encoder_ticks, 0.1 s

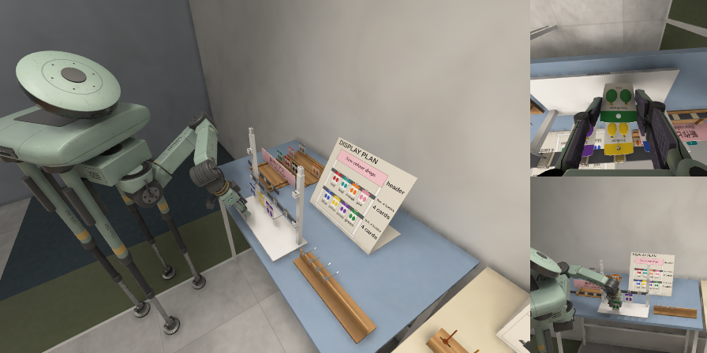R joints -74 114 72 133 86 97 73, 615 93 97, 28 37 -89, -74 68 5, 51. Torso joints 600. Base. Camera 975 -492 747, -32 73 -60, 93 36 -7
1203,3341,2870,3559,3027,3154,2876,51,600,0,0,2048

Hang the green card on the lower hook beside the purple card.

1328,3345,2912,3486,3065,3179,2823,45,600,0,0,2048
